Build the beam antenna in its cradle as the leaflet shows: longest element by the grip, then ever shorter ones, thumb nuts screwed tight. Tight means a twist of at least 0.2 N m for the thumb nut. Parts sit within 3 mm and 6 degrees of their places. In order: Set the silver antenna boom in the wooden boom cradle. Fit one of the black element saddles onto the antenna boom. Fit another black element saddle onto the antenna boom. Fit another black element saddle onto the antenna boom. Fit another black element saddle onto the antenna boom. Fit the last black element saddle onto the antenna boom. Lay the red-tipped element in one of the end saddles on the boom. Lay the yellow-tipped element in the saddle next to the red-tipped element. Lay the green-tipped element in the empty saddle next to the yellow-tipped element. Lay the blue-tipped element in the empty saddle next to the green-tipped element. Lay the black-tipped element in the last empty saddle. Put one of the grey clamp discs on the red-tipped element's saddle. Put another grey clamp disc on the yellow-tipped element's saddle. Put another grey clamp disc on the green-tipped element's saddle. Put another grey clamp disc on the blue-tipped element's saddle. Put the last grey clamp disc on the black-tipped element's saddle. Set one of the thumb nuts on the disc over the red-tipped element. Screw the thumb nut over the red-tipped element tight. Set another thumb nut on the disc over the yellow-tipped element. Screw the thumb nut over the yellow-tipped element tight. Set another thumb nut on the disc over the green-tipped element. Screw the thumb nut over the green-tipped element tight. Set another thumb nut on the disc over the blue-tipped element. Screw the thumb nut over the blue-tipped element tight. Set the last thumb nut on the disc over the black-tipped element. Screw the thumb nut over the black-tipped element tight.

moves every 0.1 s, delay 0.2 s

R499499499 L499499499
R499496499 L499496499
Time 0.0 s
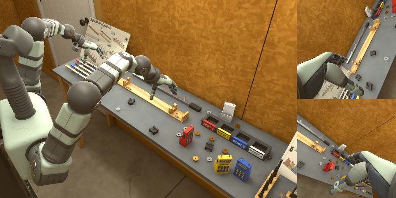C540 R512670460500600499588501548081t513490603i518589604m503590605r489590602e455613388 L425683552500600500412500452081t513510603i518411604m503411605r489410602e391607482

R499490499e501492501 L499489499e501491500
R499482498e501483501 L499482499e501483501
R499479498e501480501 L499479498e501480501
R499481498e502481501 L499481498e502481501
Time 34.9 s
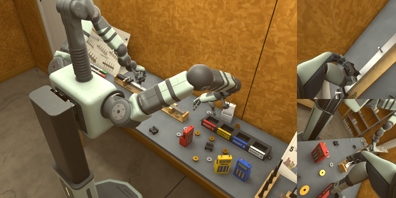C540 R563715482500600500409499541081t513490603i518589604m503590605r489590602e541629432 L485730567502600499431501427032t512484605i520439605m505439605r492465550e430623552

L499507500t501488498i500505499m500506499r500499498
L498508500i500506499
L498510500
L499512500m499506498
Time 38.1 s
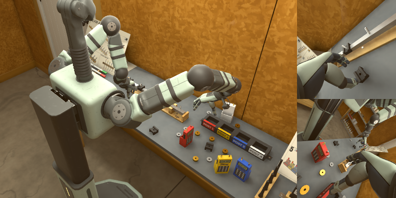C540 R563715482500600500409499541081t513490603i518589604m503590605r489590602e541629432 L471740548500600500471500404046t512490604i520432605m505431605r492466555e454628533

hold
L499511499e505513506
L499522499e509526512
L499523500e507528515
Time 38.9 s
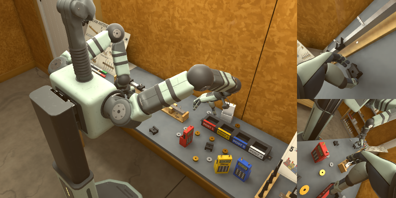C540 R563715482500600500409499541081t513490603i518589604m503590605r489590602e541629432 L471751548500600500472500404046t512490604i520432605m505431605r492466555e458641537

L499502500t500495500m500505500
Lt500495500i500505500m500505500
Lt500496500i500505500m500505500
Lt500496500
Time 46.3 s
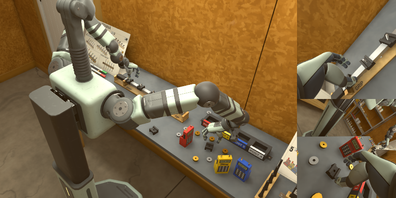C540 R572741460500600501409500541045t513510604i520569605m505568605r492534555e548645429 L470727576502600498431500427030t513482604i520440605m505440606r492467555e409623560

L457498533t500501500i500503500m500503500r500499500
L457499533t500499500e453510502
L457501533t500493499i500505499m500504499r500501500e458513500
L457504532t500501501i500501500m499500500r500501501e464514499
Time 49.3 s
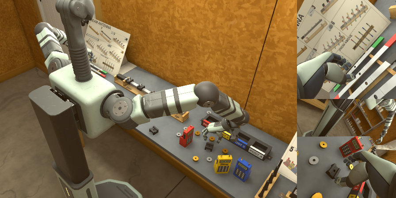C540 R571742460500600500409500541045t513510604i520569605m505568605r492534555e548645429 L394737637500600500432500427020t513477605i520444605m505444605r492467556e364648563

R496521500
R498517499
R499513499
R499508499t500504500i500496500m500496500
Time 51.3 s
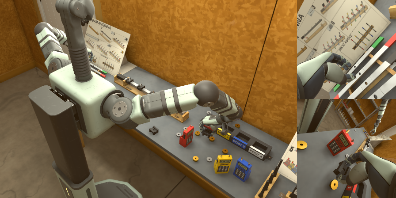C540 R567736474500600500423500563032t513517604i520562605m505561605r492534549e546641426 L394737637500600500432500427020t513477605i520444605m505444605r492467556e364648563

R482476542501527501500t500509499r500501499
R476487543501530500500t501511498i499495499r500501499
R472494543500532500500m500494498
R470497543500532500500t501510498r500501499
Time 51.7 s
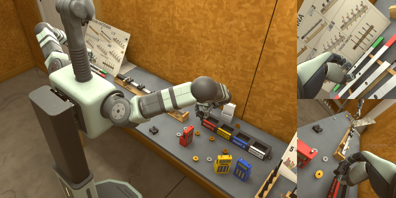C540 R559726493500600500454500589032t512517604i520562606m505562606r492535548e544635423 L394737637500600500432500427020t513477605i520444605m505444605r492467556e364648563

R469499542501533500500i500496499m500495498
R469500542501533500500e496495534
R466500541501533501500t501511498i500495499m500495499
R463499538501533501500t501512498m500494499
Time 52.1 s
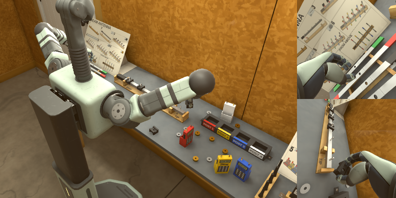C540 R545726512500600499503501600032t513517604i520561605m505561605r492536547e542632434 L394737637500600500432500427020t513477605i520444605m505444605r492467556e364648563

R459499533500533500500t501513497i499494499
R456500528500533500500
R461499521501528500500t501512498
R471499514502521500500
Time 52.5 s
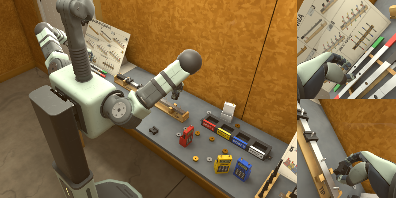C540 R528726528500600498550501586031t513518604i520562605m506562606r492536547e530626461 L394737637500600500432500427020t513477605i520444605m505444605r492467556e364648563

R483499507501513500500
R494500501500506500500
R500500499t501510498i500495499
hold
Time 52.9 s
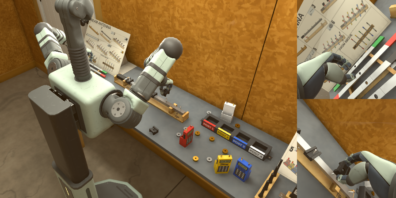C540 R519726532501600500568500574031t513517604i520561605m506562606r492536547e519625473 L394737637500600500432500427020t513477605i520444605m505444605r492467556e364648563

Rt501509498i500496499m499495498
R500500499
R502503498499500500500
R505506498498500499500t501512498i499495500m500494499
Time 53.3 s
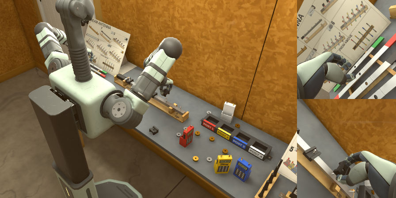C540 R520726532501600499568500574032t513517604i520561605m505561605r492536547e519626473 L394737637500600500432500427020t513477605i520444605m505444605r492467556e364648563

R505507498t501515497i499493499m500493498
R504508498499500499500
R502511498
R500512498t500513497i500494499
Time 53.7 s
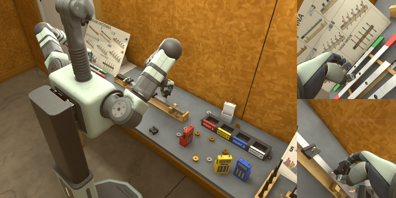C540 R522730532502600497568501574031t513517604i520561605m505561605r492536547e519628475 L394737637500600500432500427020t513477605i520444605m505444605r492467556e364648563

R500510498t500512498m500494498
R500508498
R500506498
R500508498t501511498i499495499m500495499e503509504
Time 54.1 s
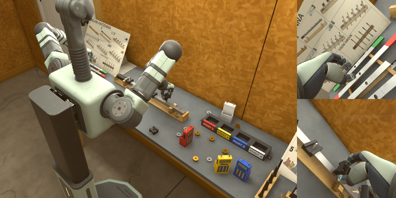C540 R522734532502600497568501574031t513517604i520561605m505561605r492536547e520631477 L394737637500600500432500427020t513477605i520444605m505444605r492467556e364648563

R500511498e503512505
R500511499t501510498i499496499e501511506
R500511499
R500509499
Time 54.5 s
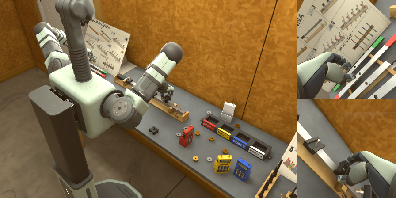C540 R521739532502600497568501574032t513517604i519561605m505561605r492536547e521635478 L394737637500600500432500427020t513477605i520444605m505444605r492467556e364648563

R500508498
R500506498t501511498i500495499
Rm500494498
hold
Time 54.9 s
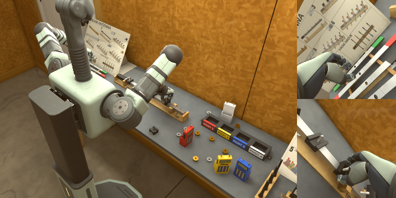C540 R522742532502600497568501574032t513517604i519561605m505561605r492536547e521638480 L394737637500600500432500427020t513477605i520444605m505444605r492467556e364648563

Rt500512498
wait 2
Rt501509498i500496499m500496499
R500499499t500503500i500499500m500498500
Rt500499500i500501500m500501500
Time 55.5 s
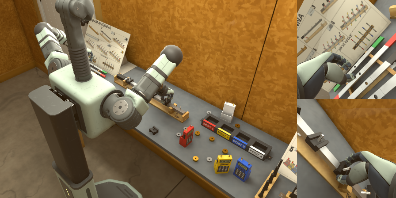C540 R521742532502600497568501574031t513517604i520561605m506561605r492536547e521638480 L394737637500600500432500427020t513477605i520444605m505444605r492467556e364648563

hold
Rt500499500i500501500m500501500
R500498498i500501500m500501500
R500489498t500497500i500503500m500503500
R500479498t500495500i500506500m500506500r500499502
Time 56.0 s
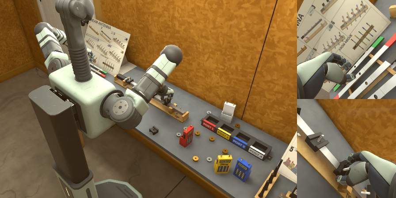C540 R521742532502600497568501574036t512515605i520563605m506563605r492536547e521637480 L394737637500600500432500427020t513477605i520444605m505444605r492467556e364648563

R499473497500498500500i500505500r500498505
R498473493500495500500r500498506
R494477482500485500500r500499505
R490483471501474500500r500500504
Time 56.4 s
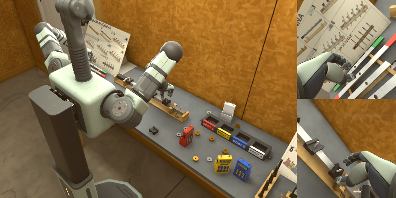C540 R521732531502600497565501576045t512510605i520568605m506569605r492534551e521629474 L394737637500600500432500427020t513477605i520444605m505444605r492467556e364648563

R488485463501468501500e532491446
R487487460500465501500e535499438
R486494459500463501500r500500501
R485503460501464501500
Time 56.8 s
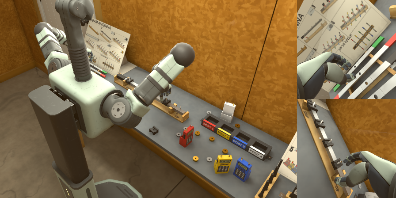C540 R516725516502600499524501597046t512510605i520568605m506569605r492534555e533624452 L394737637500600500432500427020t513477605i520444605m505444605r492467556e364648563

R485515462501464501500
R486525463500465501500
R487529464500467500500
R488528466500469500500
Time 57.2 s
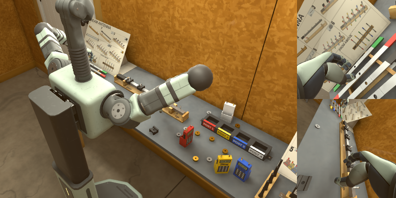C540 R508732498500600500465500594046t512510605i520568605m506569605r492534555e544635431 L394737637500600500432500427020t513477605i520444605m505444605r492467556e364648563

R490522473499476501500
R494515482499484500500e504512499
R497508491500492500500
R499502496
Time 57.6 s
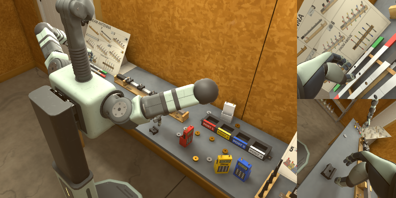C540 R504741488499600500437500578046t512510605i520568605m506569605r492534555e547642428 L394737637500600500432500427020t513477605i520444605m505444605r492467556e364648563

hold
hold
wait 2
R501500498
hold
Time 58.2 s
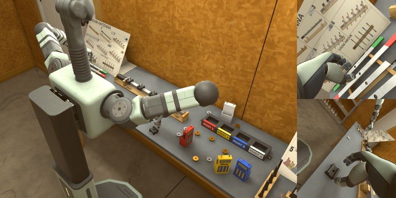C540 R504741488499600500437500577046t512510605i520568605m506569605r492534555e547643427 L394737637500600500432500427020t513477605i520444605m505444605r492467556e364648563

hold
hold
R497510499
R495521500500499499500
R496523500
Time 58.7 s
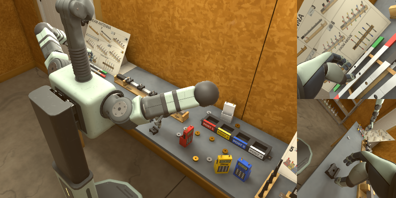C540 R504741488499600500437500577046t512510605i520568605m506569605r492534555e548644428 L394737637500600500432500427020t513477605i520444605m505444605r492467556e364648563

R498519500
R499514499
R500511498t500502500i500498500m499498500
R500506498t500505500i500495500m499495500
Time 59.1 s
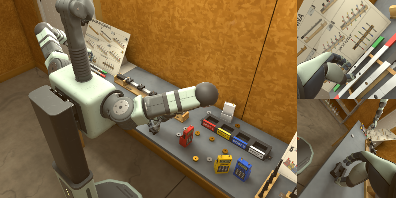C540 R502751488500600499436500577046t512510605i520568605m506569605r492534555e549651434 L394737637500600500432500427020t513477605i520444605m505444605r492467556e364648563

R500502499m500495500
Rt500505500i500495500m500495500
R500500499t500504500i500496500m500495500
Rt500504499i500499500m500498499
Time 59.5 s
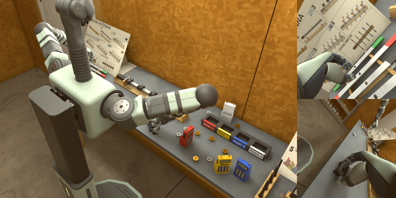C540 R502753488500600500436500577038t513514605i520564605m505564605r492534555e549652434 L394737637500600500432500427020t513477605i520444605m505444605r492467556e364648563

Rt501514497i499495499m500494498r500500498
Rt502524493i499490498m500490496
Rt502524493i499488497m500488496r500500497
R500498499t502522494i499487498
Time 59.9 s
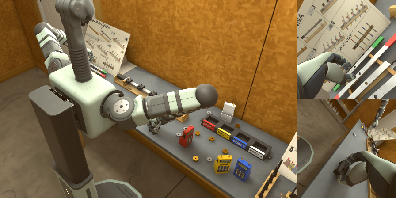C540 R502753488500600500436500577031t513518604i520562605m505562605r492534554e549652434 L394737637500600500432500427020t513477605i520444605m505444605r492467556e364648563

R501490499500501500500t501520495i499488498m499488497r500500498
R504481501500505500500t501518495i499490498m499490497r500500498
R513476507501514500500t501516496i499492498m499492498r500500498
R522475514501523500500t501512498i499494499m500494499r500500498
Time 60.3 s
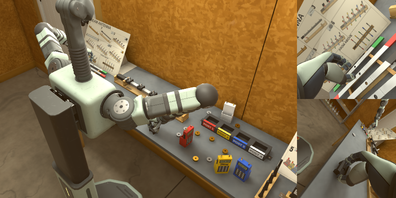C540 R503749489500600500439500579031t512518604i520561605m505561605r492534552e549649432 L394737637500600500432500427020t513477605i520444605m505444605r492467556e364648563

R528475518500530500500t501510498i500496499m500495499r500500498
R531473521500534500500t501508498m500496499r500501498
R531472522500535500500t501508499r500501498e493479502
R532472522500536500500e490477511
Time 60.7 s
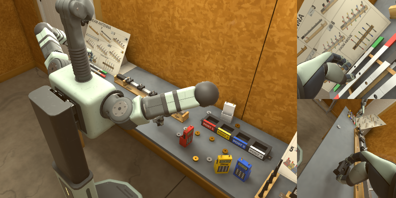C540 R513740495500600500471500596032t513517604i520561605m505561605r492534549e546641428 L394737637500600500432500427020t513477605i520444605m505444605r492467556e364648563

R532475521501536501500t501512498i499495499m500494498r500501499e487474521
R531480521501536501500t501513497e485475530
R530487522500535500500t501514497i499494499r500501499e484481538
R528494520500532500500e485488540
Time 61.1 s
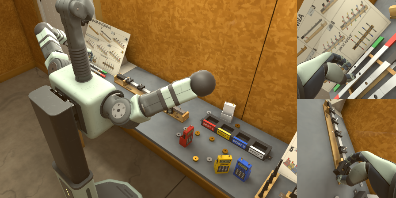C540 R528728505500600500525500597032t513517604i520561605m505561605r492535548e541630436 L394737637500600500432500427020t513477605i520444605m505444605r492467556e364648563

R523497515501526500500
R516499510501519500500
R508500504500510500500
hold
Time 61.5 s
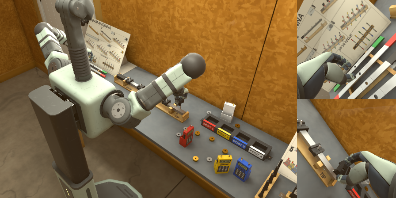C540 R540726514500600500566500575031t513517604i520561605m505561605r492536547e536627449 L394738637500600500432500427020t513477605i520444605m505444605r492467556e364648563

hold
hold
hold
hold
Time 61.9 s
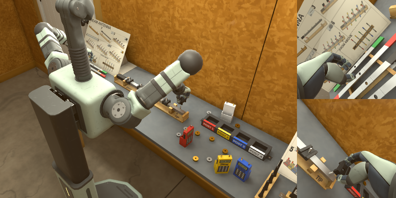C540 R540726515500600500568500573031t513517604i520561605m505561605r492536547e535627451 L394737637500600500432500427020t513477605i520444605m505444605r492467556e364648563

R499504498500499500500
R498508498
R498512498
R500514499
R500513499
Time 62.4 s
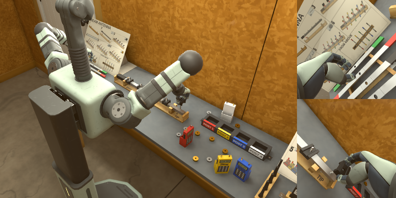C540 R540729515500600500567500574031t513517604i520561605m505561605r492536547e536629452 L394737637500600500432500427020t513477605i520444605m505444605r492467556e364648563

R500510498
R500508498
R500507499
R500509498
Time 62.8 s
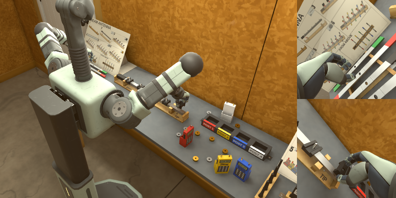C540 R540734515500600500567500574031t513517604i520561605m505561605r492536547e537632455 L394737637500600500432500427020t513477605i520444605m505444605r492467556e364648563

R500511498
R500512499
R500511499
R500510498
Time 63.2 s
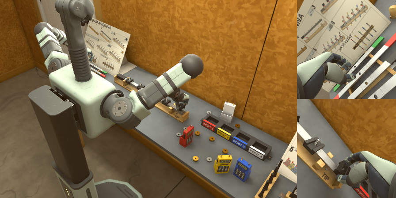C540 R540739515500600500567500574031t513517604i520561605m505561605r492536547e538635457 L394737637500600500432500427020t513477605i520444605m505444605r492467556e364648563

R500508498
R500504499
hold
hold
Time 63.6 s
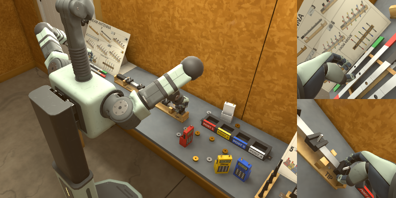C540 R540743515500600500567500574031t513517604i520561605m505561605r492536547e538638458 L394737637500600500432500427020t513477605i520444605m505444605r492467556e364648563

R500500498t500507499i500497499m500497499 L500510499
Rt500499500i500499500m500499500 L500520499
Ri500501500m500501500 L500522498
L500519498
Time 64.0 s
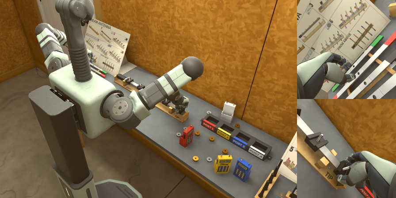C540 R540743515500600500567500574033t513516604i520562605m505562605r492536547e538638458 L394743637500600500432500427020t513477605i520444605m505444605r492467556e364652565

Rt500499500i500501500m500501500 L499514498
R500497498i500502500m500501500 L499509498
R500488499t500495500i500505500m500505500 L500504498
R500479499t500495500i500505500m500505500r500499504 Lt500497500i500501500m500500501
